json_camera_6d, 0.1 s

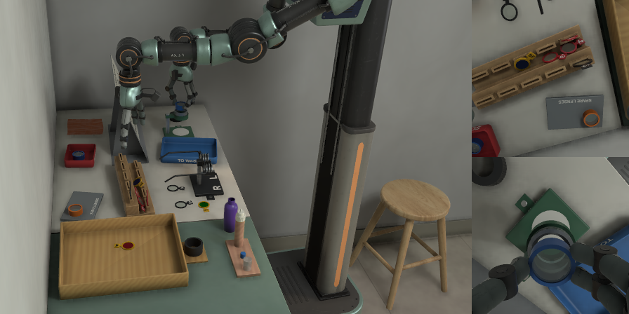R -195 -193 2191, -6 87 50, 86 30 -42, 32, tips 0 -25 145, 12 24 146, -12 24 146. L -295 -72 1757, -5 87 50, -15 48 -86, 126, tips 0 75 145, 12 -74 147, -12 -74 147. Base. Camera 1065, 6 -87 -50
{"right": {"position": [-0.195, -0.193, 2.191], "rotation": [0.508, -0.404, 0.760, 0.859, 0.296, -0.417], "gripper": 0.032, "thumb": [0.000, -0.025, 0.145], "index": [0.012, 0.024, 0.146], "middle": [-0.012, 0.024, 0.146]}, "left": {"position": [-0.295, -0.072, 1.757], "rotation": [0.988, 0.120, -0.101, -0.147, 0.485, -0.862], "gripper": 0.126, "thumb": [0.000, 0.075, 0.145], "index": [0.012, -0.074, 0.147], "middle": [-0.012, -0.074, 0.147]}, "base": [0.000, 0.000, 0.000]}

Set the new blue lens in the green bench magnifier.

{"right": {"position": [-0.195, -0.186, 2.196], "rotation": [0.430, -0.430, 0.794, 0.901, 0.257, -0.349], "gripper": 0.017, "thumb": [0.000, -0.015, 0.143], "index": [0.012, 0.016, 0.144], "middle": [-0.012, 0.015, 0.144]}, "left": {"position": [-0.295, -0.072, 1.757], "rotation": [0.988, 0.120, -0.101, -0.147, 0.485, -0.862], "gripper": 0.126, "thumb": [0.000, 0.075, 0.145], "index": [0.012, -0.074, 0.147], "middle": [-0.012, -0.074, 0.147]}, "base": [0.000, 0.000, -0.001]}
